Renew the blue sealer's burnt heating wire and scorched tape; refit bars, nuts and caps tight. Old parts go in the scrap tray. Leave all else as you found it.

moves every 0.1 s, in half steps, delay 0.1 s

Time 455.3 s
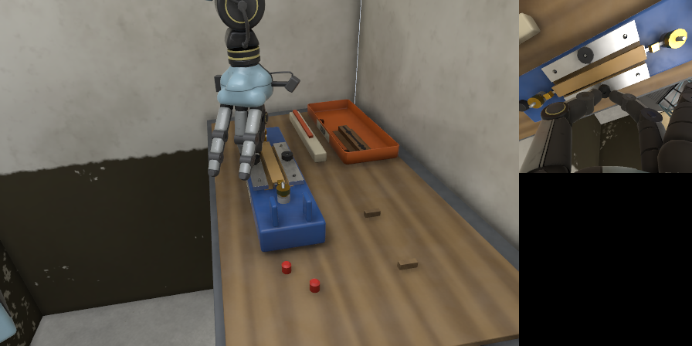C531 R489584417500600500485500401011t500482676i530624658m500516678r470624657e404444395

R502502502500402500500
R504502501500400500500
R506504503498400500500
R503504505498400500500
R501504504500400502500
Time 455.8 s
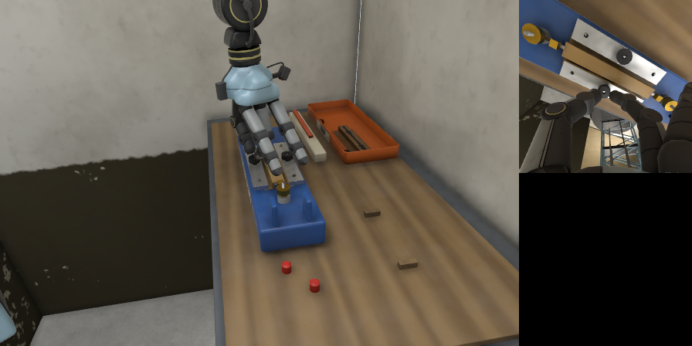C531 R489584417501600499570499428011t500482676i530624658m500516678r470624657e413438386

R504502503500400502500e525474458
R504502503500400500500
R501502504500400500500
R502502502500400500500
R501504504500400500500
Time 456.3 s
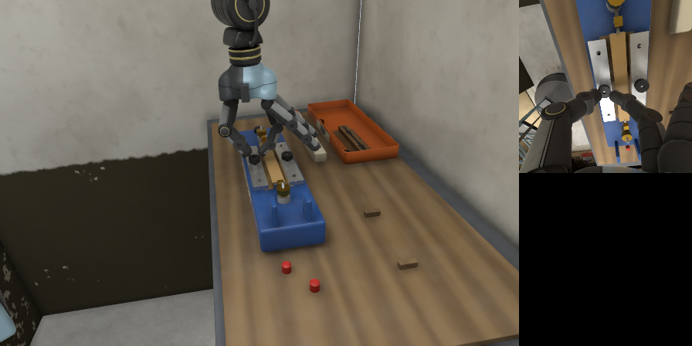C531 R490584418501600500599499513011t500482676i530624658m500516678r470624657e422434377

R499504504500400502500
R500504502500400502500
R502502502500402500500
R499502504500402500500e516486466
R499504504500400500500
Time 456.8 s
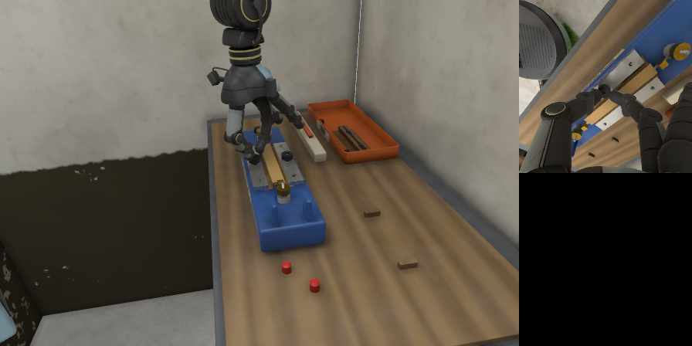C531 R489584418500600500549500587011t500482676i530624658m500516678r470624657e431432369

R500504502500400500500
R500504500500400500500
R498502502500400500500
R500504502498400500500
R500504500498400500500
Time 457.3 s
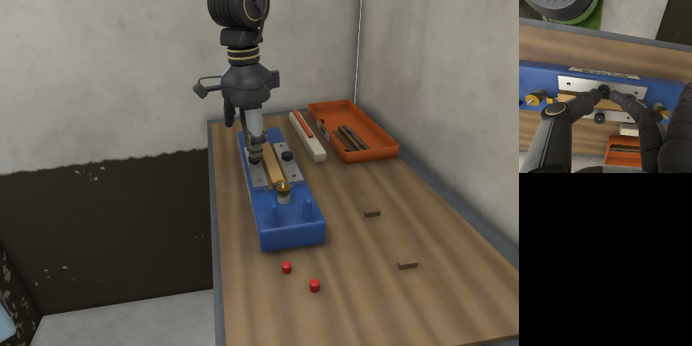C531 R489584418500600500459500591011t500482676i530624658m500516678r470624657e438431361

R500504500500400502500
R500504500500400502500
R500504500500400500500e515492468
R500504500500400500500
R500502500500400500500
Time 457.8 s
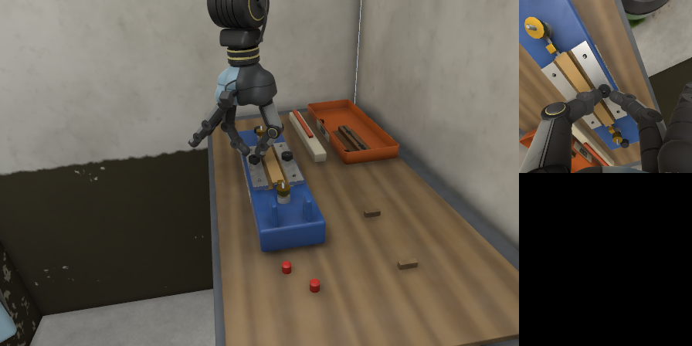C531 R488584418500600500402500521011t500482676i530624658m500516678r470624657e446431354

R502504498500402500500
R502504500500400500500
R502502502500400500500
R504506501500412500500
R502516500500450500500
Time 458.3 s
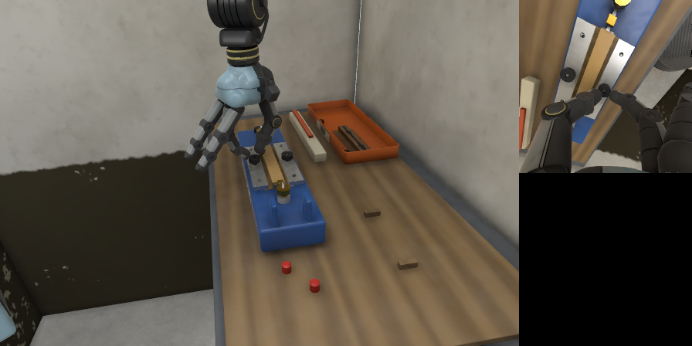C531 R489584417500600500423500437011t500482676i530624658m500516678r470624657e455434346

R500520502500496502500
R499514504500550502500
R497510504500586500500t500499501e457484525
R499510504500602500500e450484530
R499510504500604502500t500498501
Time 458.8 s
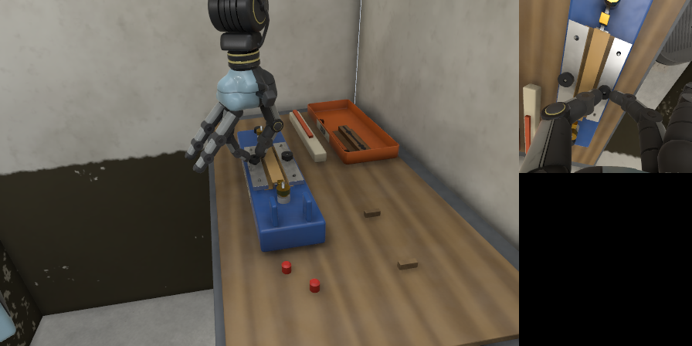C531 R489585418500600501403501475011t500482675i530624658m500517678r470624657e451433351

R502512502500604502500
R502512502500604502500
R500510502498604502500
R502510502500604502500t500499502
R502512502500602500500
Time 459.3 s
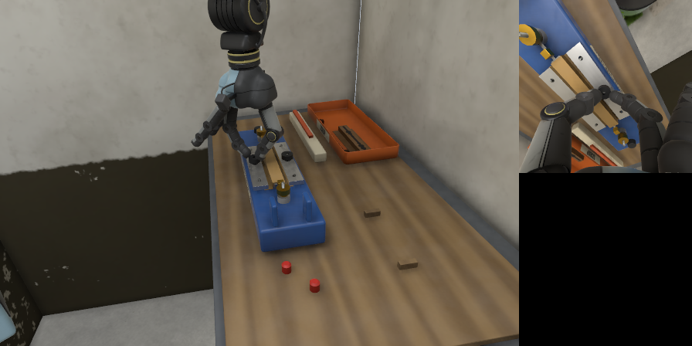C531 R489586418500600500423500563012t500481675i530624658m500517678r470624657e443432359

R500512502500602500500
R500512502500604502500
R502512502500604502500t500498501
R502512502500604502500e459496526
R501512504502604500500e457496525
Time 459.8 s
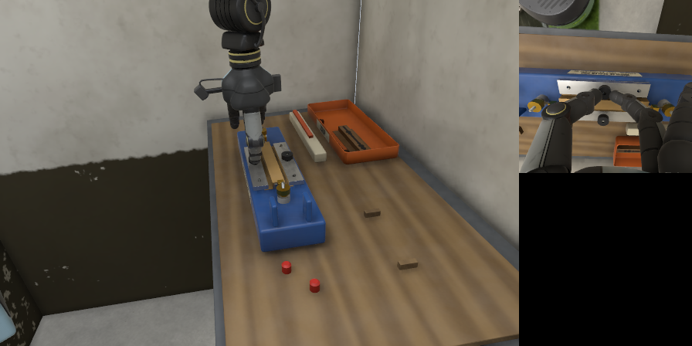C531 R489586418500600500505500600011t500482676i530624658m500517678r470624657e435432367

R502512502502604500500
R502512502500602500500t500497501
R502512502500602500500
R502512502500604500500
R502512500502604500500t500497502
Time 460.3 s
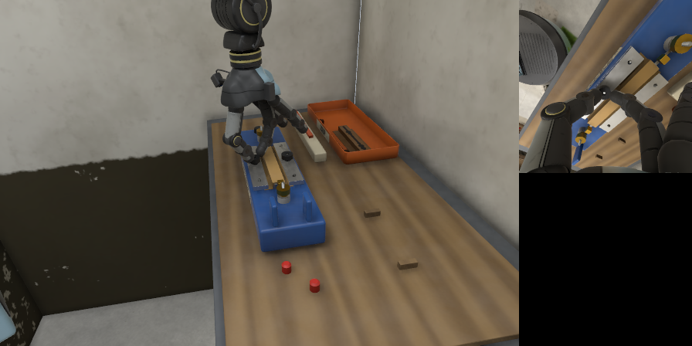C531 R490586418500600500583500556012t500482675i530624658m500517678r470624657e427434375

R502510502502604498500
R502510500500604498500m500499500
R502512502500602500500e454508531
R502512502500602500500
R502512500500604498500
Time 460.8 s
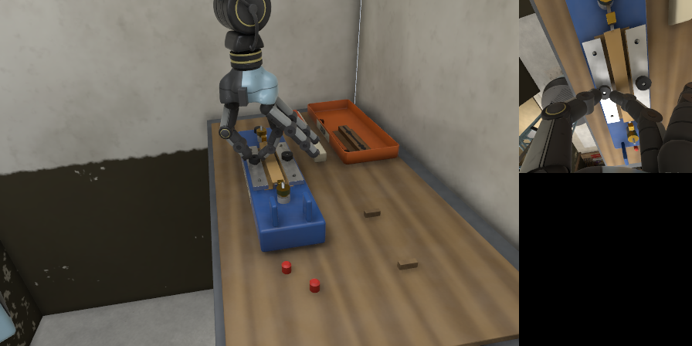C531 R490586417499600500594501467012t500482676i530624658m500517678r470624657e418437383

R500512500500604498500
R500512502500604500500m500499500
R502512502498604500500
R500512502498602500500
R500512502498602498500
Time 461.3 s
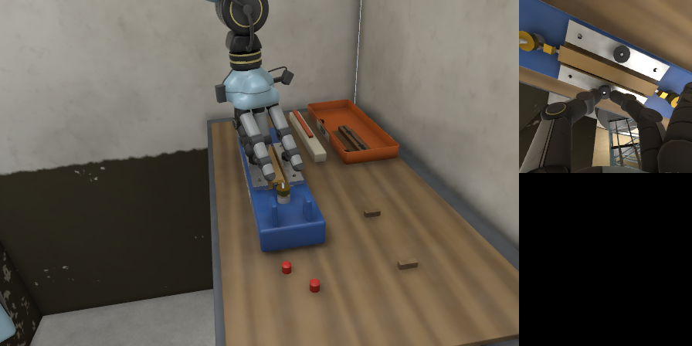C531 R489586417500600500530500405012t500482676i530624658m500517678r470624657e409442392

R500512502500602498500e450524534
R500512502500600500500t500497501e452528535
R500512502500598500500
R502512502498598500500t500497501
R502506502498582500500
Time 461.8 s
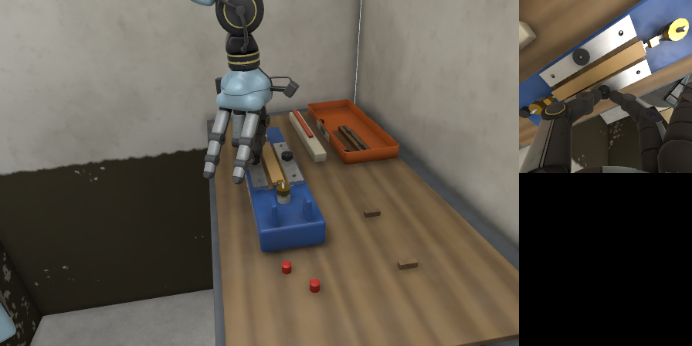C531 R489586417500600501444501417012t500481676i530624658m500516678r470624657e399450402

R502498502498544500500
R504494501500514500500
R504496503
Rt500501500
Rt500502499m500501500
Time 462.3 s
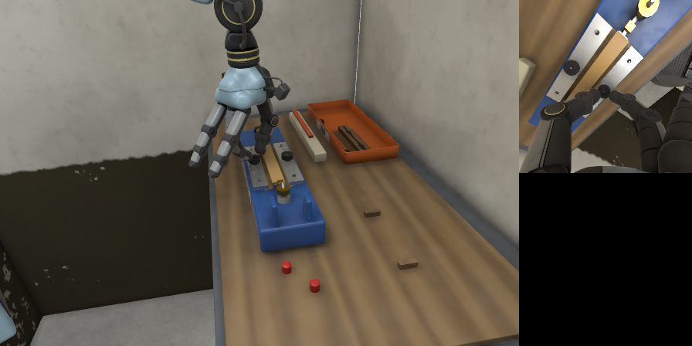C531 R489585417500600500429500430014t500479677i530624658m500516678r470624657e396451403

hold
R502502500500482500500t500502499
R502502500498446500500
R504502501498418502500
R504504501500406502500e525458458
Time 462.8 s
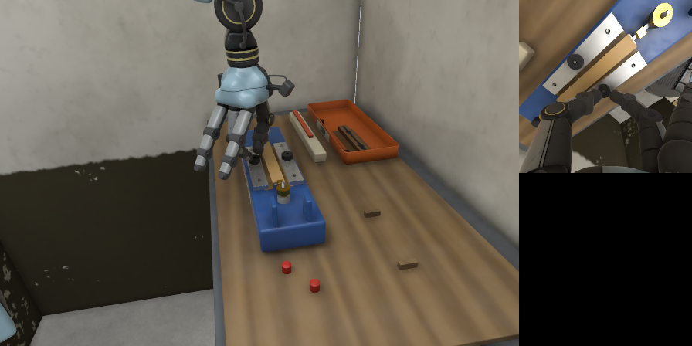C531 R489584417500600499457500410013t500481676i530624658m500517678r470624657e400448400

R504504501500402500500
R504502503500402500500
R504502503500402500500
R504504503500402500500
R504502503500402500500
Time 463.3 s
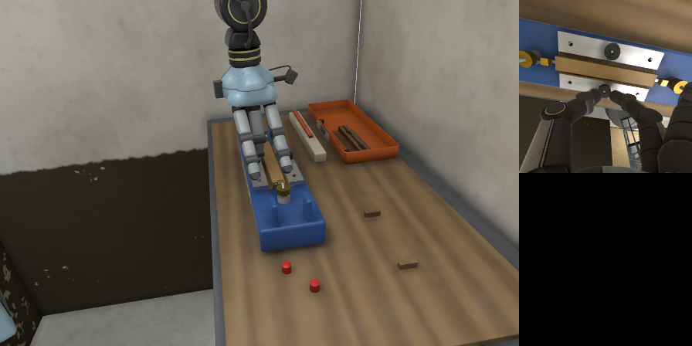C531 R489585417500600500545500410013t500481676i530624658m500517678r470624657e409440390

R504502503500402500500
R504504503500400500500e525472460
R502504502500398500500
R501504504498398500500
R501502504498398500500
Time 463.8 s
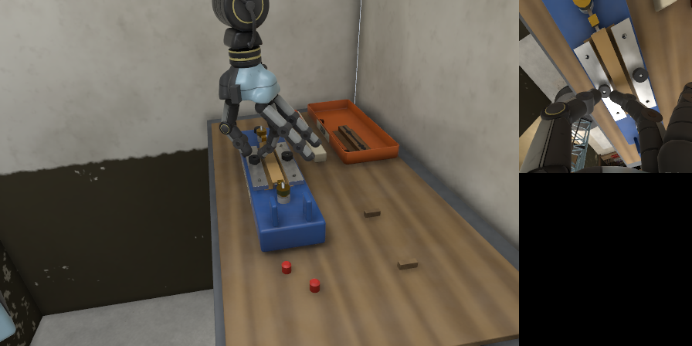C531 R490585417501600500599499483013t500481676i530624658m500517678r470624657e418435381

R501502504500398502500
R502502502500398502500
R502502502500398500500
R499502504500398500500
R499504504500398500500e520486463
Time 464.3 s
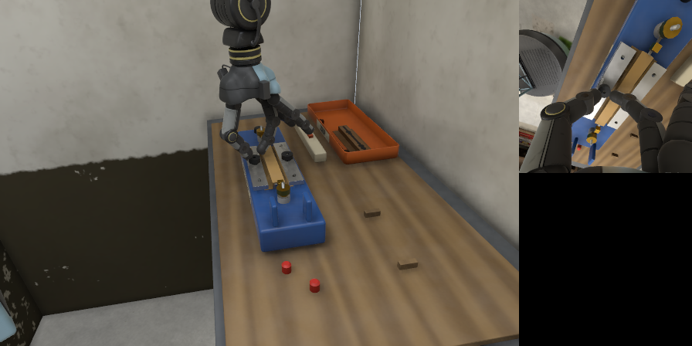C531 R489584418501600500571500570013t500481676i530624658m500517678r470624657e427432372

R502504502500398502500
R500504502500398502500
R500502502500398500500
R500504502500400500500
R498504502500402500500
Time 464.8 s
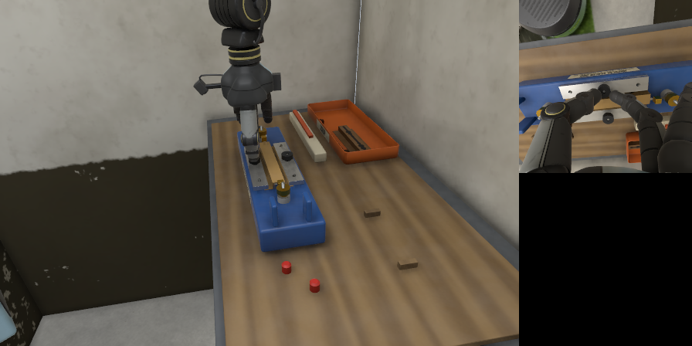C531 R489584418500600500484500599013t500481676i530624658m500517678r470624657e435431364

R500504500500402500500
R500504500500402500500
R500504500500402500500e515492468
R500504500500402500500
R500502500498402500500
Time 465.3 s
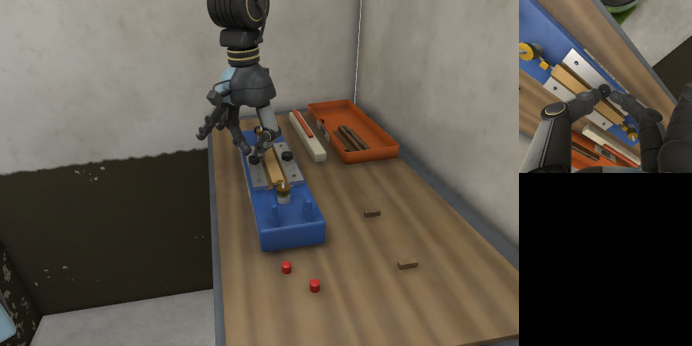C531 R489584418500600500412500548013t500481676i530624658m500517678r470624657e443431357

R500504500498404500500
R502504500500404502500
R502504500500402502500
R502502500500402500500
R500506502500414500500
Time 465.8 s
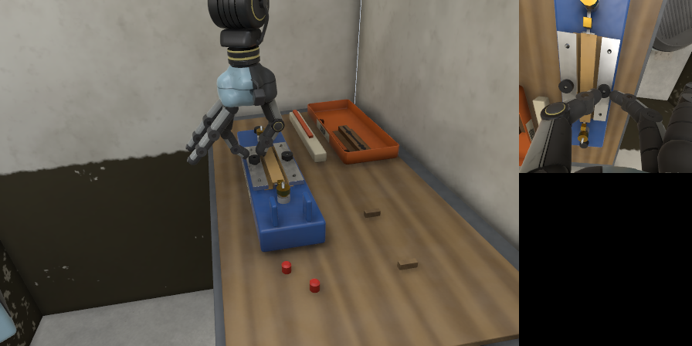C531 R489584417500600500408500460013t500481676i530624658m500517678r470624657e451433350

R500514500500450500500
R502520500500496500500
R501516504500550500500e473490516
R499512504500588502500e459486526
R500512502500604502500t500499501m500499500
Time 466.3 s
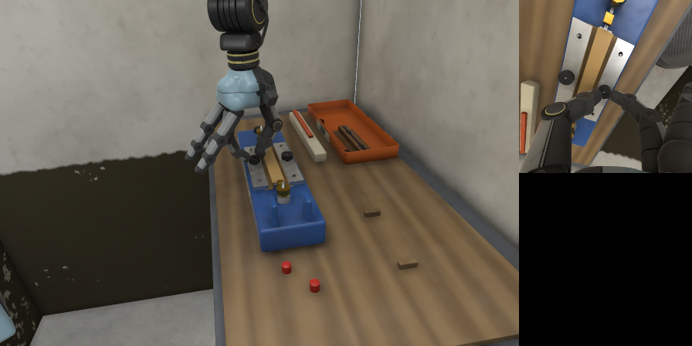C531 R489586418500600500405500470012t500482675i530624658m500517678r470624657e450433352

R500512500500606502500
R500510500500606502500
R500512502498606502500
R500512502498606502500t500498502
R500512502500606502500
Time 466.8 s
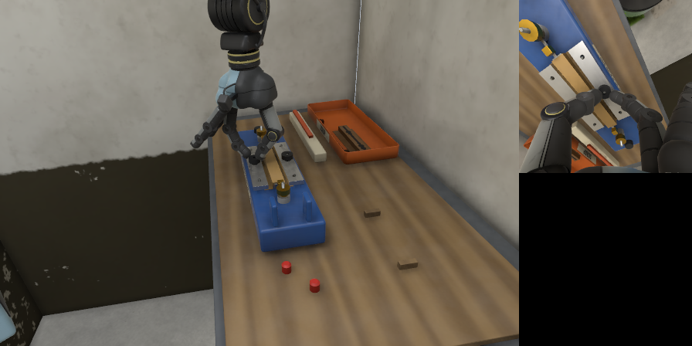C531 R489586418500600500420500560012t500482675i530624658m500517678r470624657e442432360

R500512502500606502500
R502512502500606502500m500499499
R502512502500606500500
R502512502502606500500e457496525
R500512502502606500500
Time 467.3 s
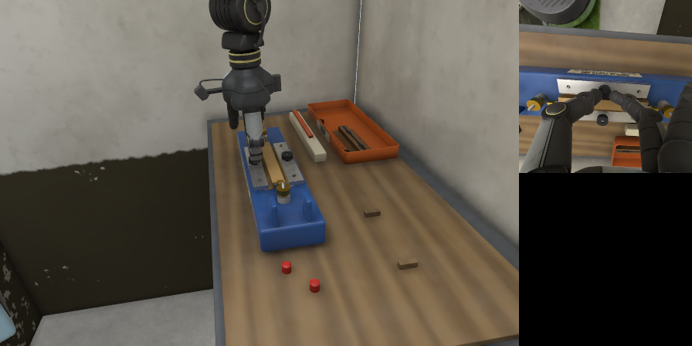C531 R489586418500600500503500600011t500482676i530624658m500517678r470624657e434432367

R502512502500606500500t500497502
R502512502500606500500
R502512502502606500500
R502512502502606500500
R502512502502606500500
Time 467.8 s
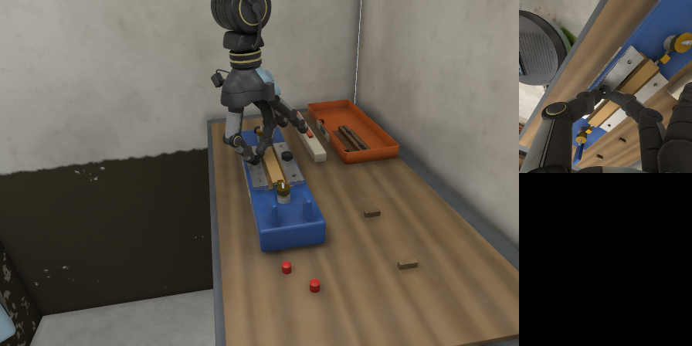C531 R490586418500600500583500555011t500482676i530624658m500516678r470624657e426434375

R502512502500606500500t500496501
R502512502500606498500m500500501e455506529
R502512502500606498500e452508531
R502512502500606498500e453510529
R502512502500604498500t500496502e455512529
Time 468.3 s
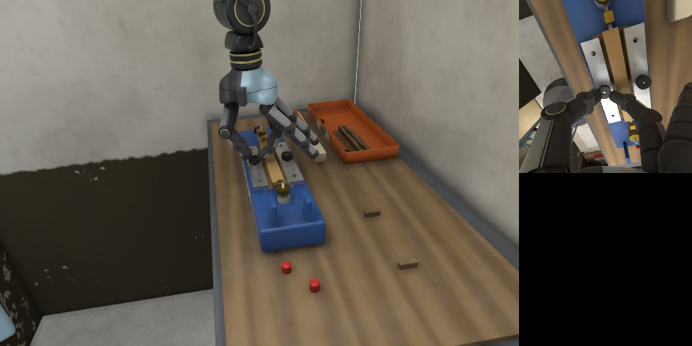C531 R490586417500600500593500464011t500482676i530624658m500516678r470624657e416438385

R500512502500602498500e455512529
R500512502500602498500e455514529
R500512502500602500500e454518531
R502512502500602500500m500501500e454520531
R502512502500602500500e454522533
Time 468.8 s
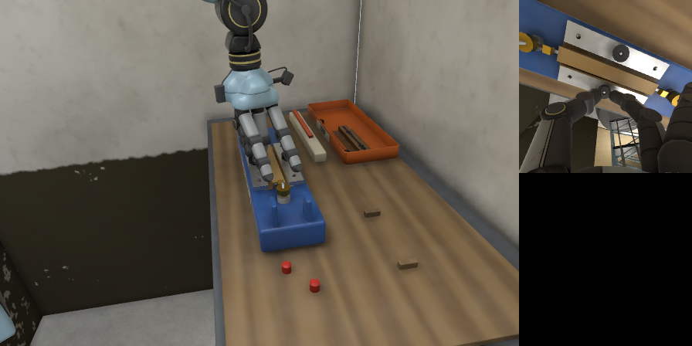C531 R489586417499600500528500404011t500481676i530624658m500516678r470624657e407443394

R502512502500602498500
R500512502498600500500
R500512502498598500500
R502512502498598500500
R502506502498578500500
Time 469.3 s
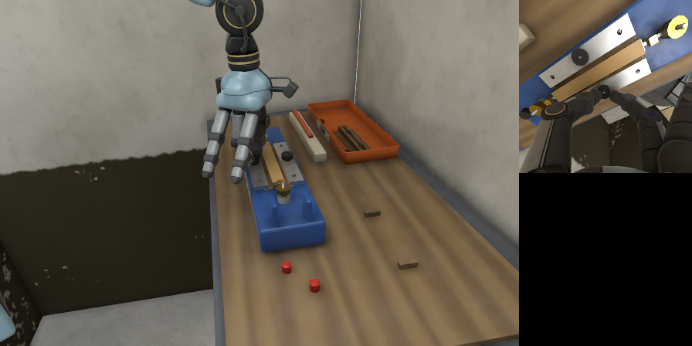C531 R489586417500600500442500419013t500481676i530624658m500517678r470624657e398451403

R502498502498540500500
R504494501
hold
R501500504t500501500
Rt500502499
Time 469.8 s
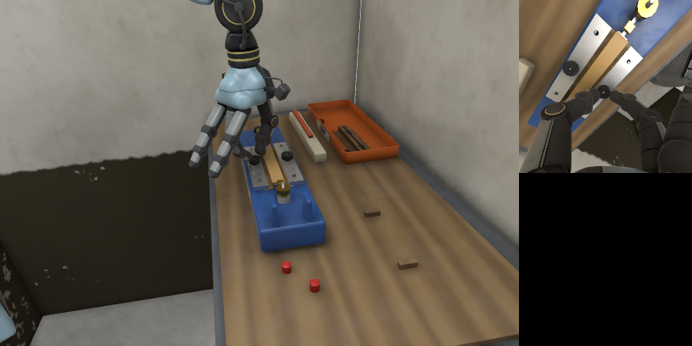C531 R489585417500600500429500430015t500478677i530624658m500517678r470624657e395453405

Rt500503499
Rt500502499
R502504502500494500500
R504504503500460500500e504476478
R504504501500424500500
R504502501500406500500
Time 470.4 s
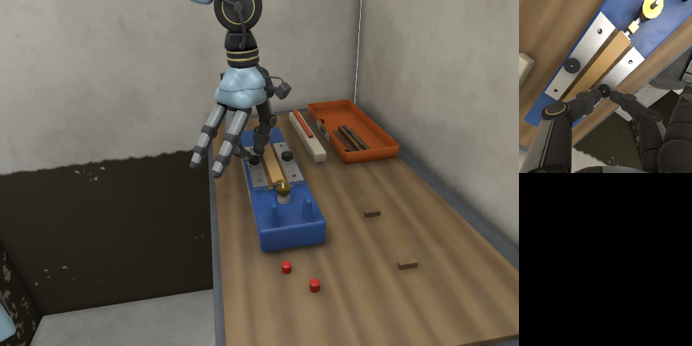C531 R489585417500600500444500417012t500481676i530624658m500517678r470624657e398450402

R504502501500404500500
R504502501500404500500e525462458
R504504503498404502500
R504504503498404500500
R504504503500402500500
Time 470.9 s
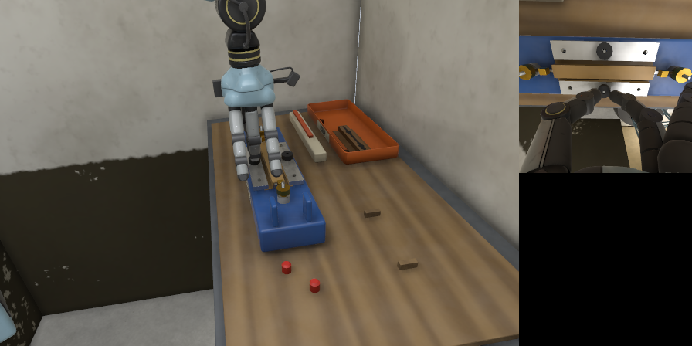C531 R489585417500600499529499404012t500481676i530624658m500517678r470624657e407442393

R504502501500400500500
R504502503500400500500
R501502504500400500500
R501502504500400502500
R502504502500400502500
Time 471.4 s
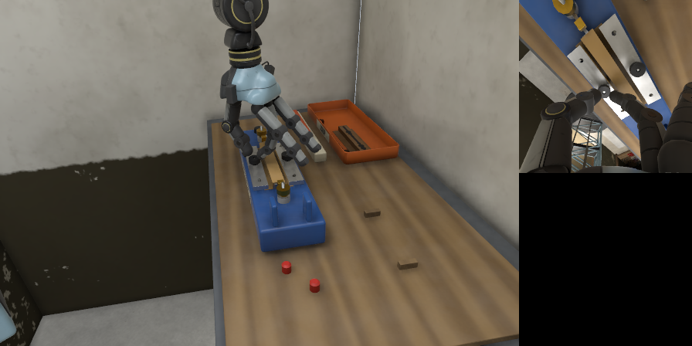C531 R490584418501600500594499466012t500481676i530624658m500517678r470624657e417436382

R503504505500400500500e523478461
R501502504500400500500
R499502504500400500500
R502504502500400500500
R502504502500400500500
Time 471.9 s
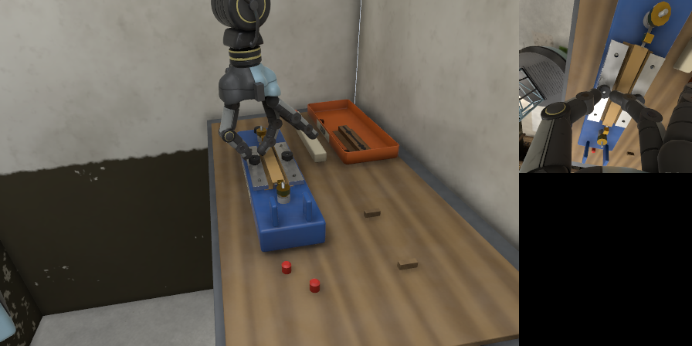C531 R490584418500600500583500555012t500481676i530624658m500517678r470624657e426433374

R499504504498400500500
R499502504498400500500
R500502502500400502500
R500504502500400502500e520488463
R500504500500400500500
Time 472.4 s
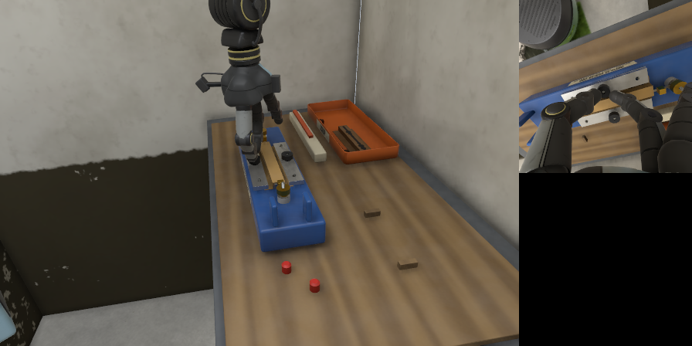C531 R489584418500600500505500600012t500481676i530624658m500517678r470624657e434432366

R498504502500400500500
R500502500500400500500
R500504500500400500500
R500504500500400502500
R500504500500400502500e517492468
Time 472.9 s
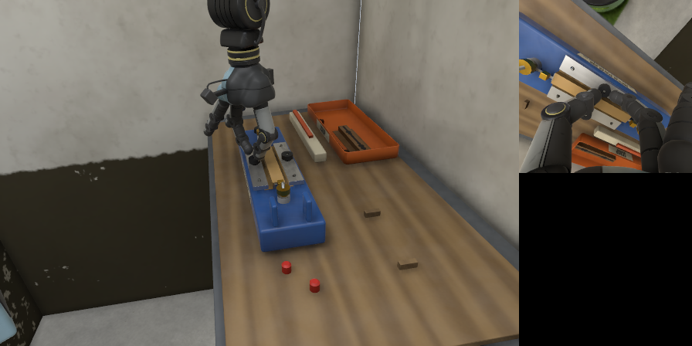C531 R489584418500600500423500563012t500481676i530624658m500517678r470624657e442431358

R502504500500400500500
R500504502500398500500
R500504500500400500500
R502504498500400500500
R500508500500422500500
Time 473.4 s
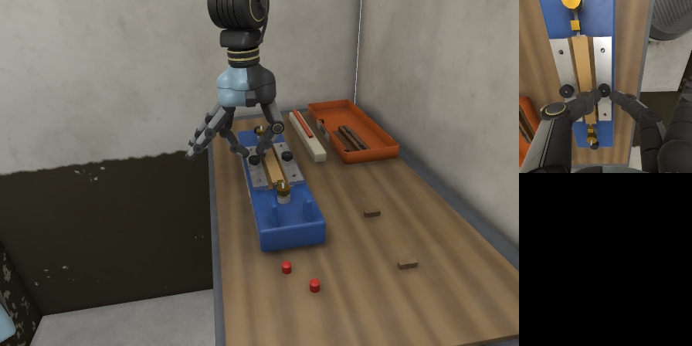C531 R489585418500600500403500475012t500481676i530624658m500517678r470624657e450432351

R502516500500462500500
R502520502500514500500
R499512504500562500500
R499510504500592502500
R500510502500604502500m500499500
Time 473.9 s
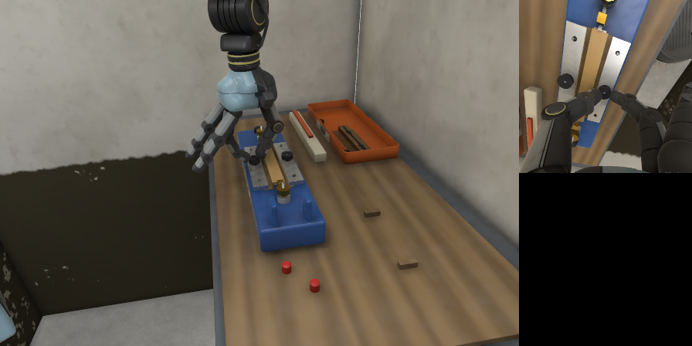C531 R489586418500600500403500477012t500481676i530624658m500517678r470624657e449433354

R502510502500604502500
R500510502500604502500e455490529
R500510502500604502500e455492529
R500510502498604500500e459492526
R502510502498604502500e462494524
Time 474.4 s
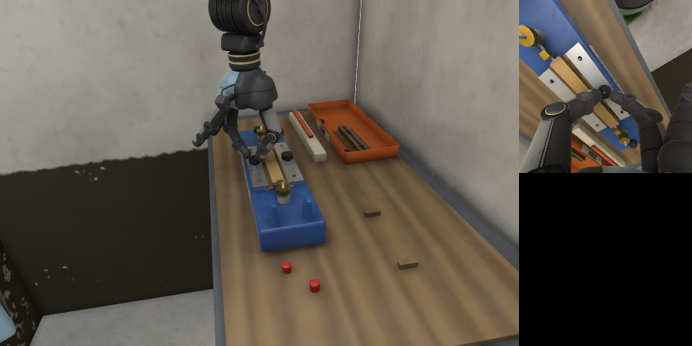C531 R489586418500600501424500565012t500481676i530624658m500517678r470624657e440432362

R502510502500604502500
R502510502500604500500
R502510502500604500500
R502510502502604500500m500498499
R502510502502604500500
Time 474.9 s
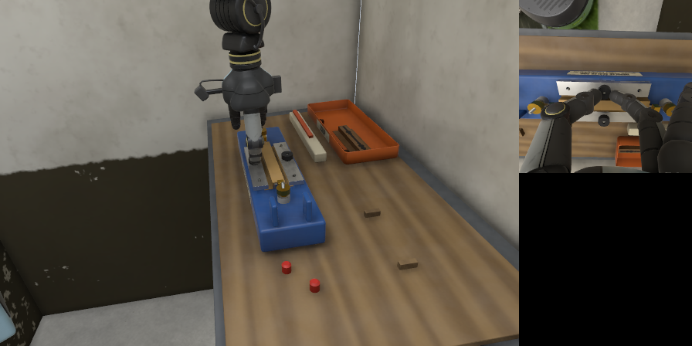C531 R490586418500600500507500600012t500481676i530624658m500517678r470624657e432433370

R502510502500604500500
R501510504500602500500
R502510502500602500500t500499501
R502510502502604500500e457504527
R502510502502604500500
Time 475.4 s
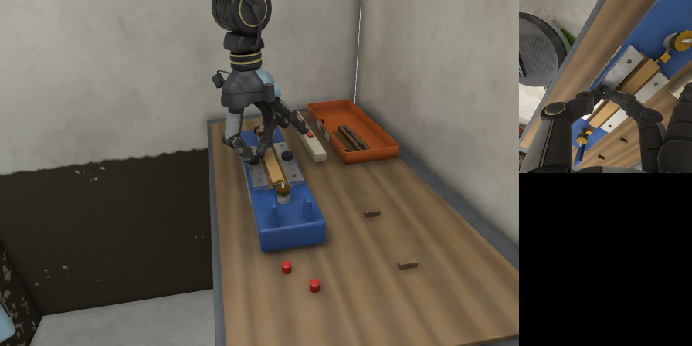C531 R490586418500600500584500554012t500481676i530624658m500517678r470624657e424435378

R502510502500604498500
R502510502500604498500
R502510502500604500500
R502510500500604500500m500498500
R502510502500604498500
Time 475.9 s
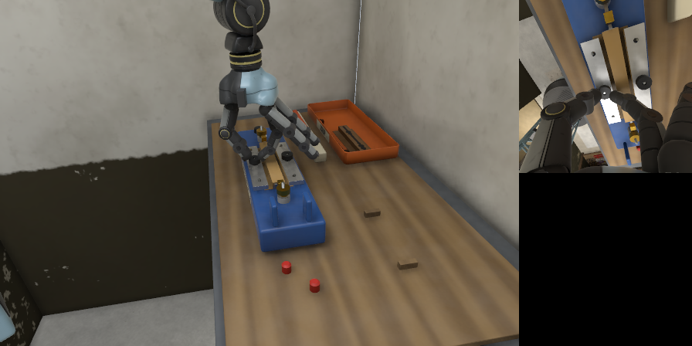C531 R490586417499600500593501464012t500481676i530624658m500517678r470624657e415439386

R502510502500604498500e450516532
R502510502500602500500
R502510502500600500500
R502510502498600498500
R502510502498600498500
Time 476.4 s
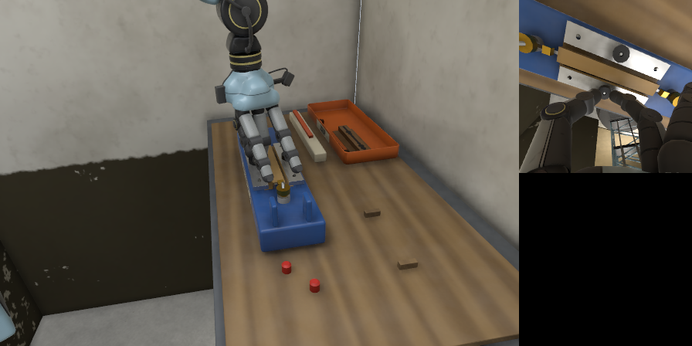C531 R489586417499600501528501404012t500481676i530624658m500516678r470624657e405445396

R500510502500600500500m500499500
R502510502500598500500t500500501e454530533
R502510502498598500500e452534535
R502510502498592500500t500500501e456534531
R504510501500562500500
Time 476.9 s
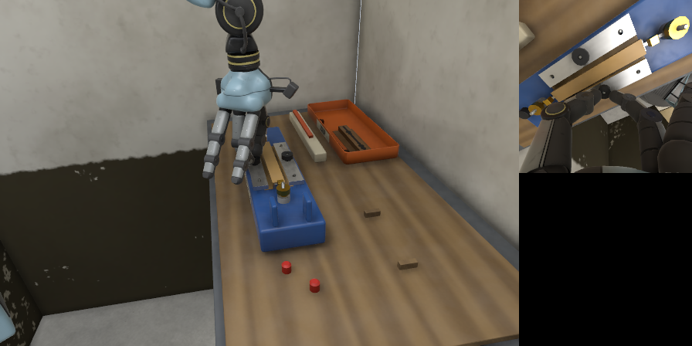C531 R488586418500600500443500418012t500481676i530624658m500516678r470624657e395454405

hold
Rm500499499
R507510497498502500500
Rt500499501m500500499
R507500497t500495501m500504500
R507490497498498500500t500490501m500508500
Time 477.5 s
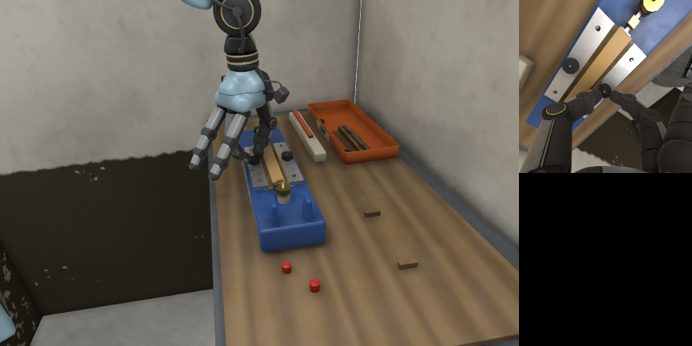C531 R488586418500600500429500429013t500481676i530624658m500517678r470624657e394455406

R506490499498468500500t500485500m500510500
R503496505498430500500t500491499
R504502503500408500500t500497499
R502502502500404502500
R502500502500404500500e523458457
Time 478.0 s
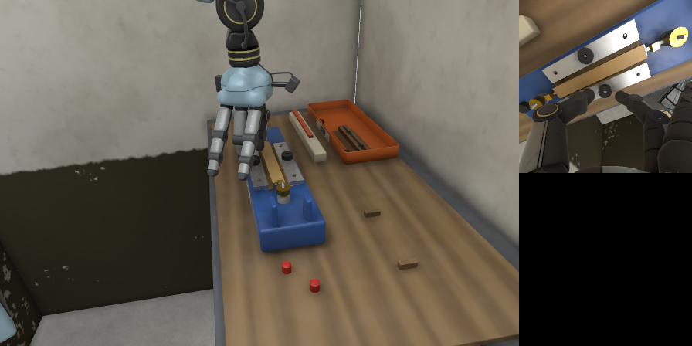C531 R489584417500600500483500402034t500470676i530624658m500527678r470624657e401447399

R501502504500402500500
R502504502498402500500
R504504501498402500500
R502504502500400500500
R502502502500400500500
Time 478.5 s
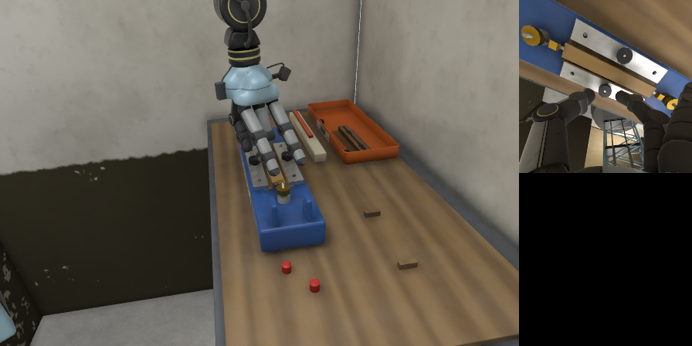C531 R489584418500600500568499426034t500470676i530624658m500527678r470624657e410440390

R504502501500400500500
R502504502500402502500e525474458
R502504502500402502500
R502504502500400500500
R502502502500400500500
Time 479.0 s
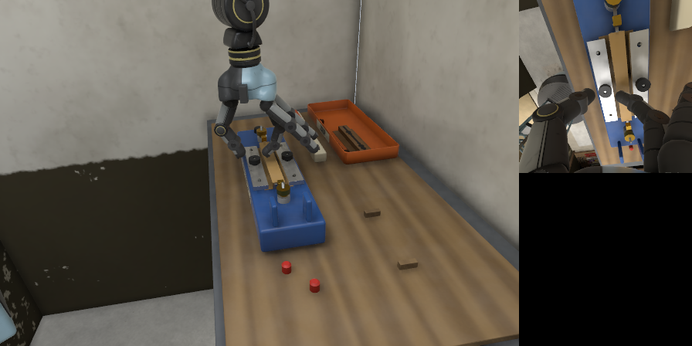C531 R489584418500600500600500510034t500470676i530624658m500527678r470624657e419435380

R502502502500402500500
R501504504500402500500
R500504502500400500500
R500504500498400500500e520484465
R502502502498402500500
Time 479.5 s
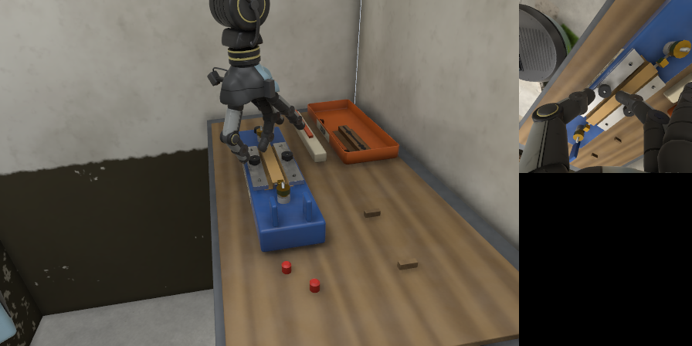C531 R489584418501600500552500586034t500470676i530624658m500527678r470624657e427432372

R502502502500402502500
R502504500500400502500
R502504500500400500500
R499504504500400500500e516488466
R500504502500402500500
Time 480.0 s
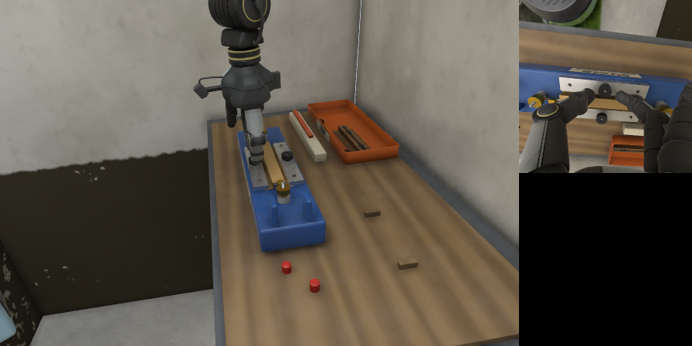C531 R489584418500600500463500593034t500470676i530624658m500527678r470624657e435431364

R500504500500402500500
R502504500500400500500
R502502502500400500500
R502504502498402502500
R500504500498404500500
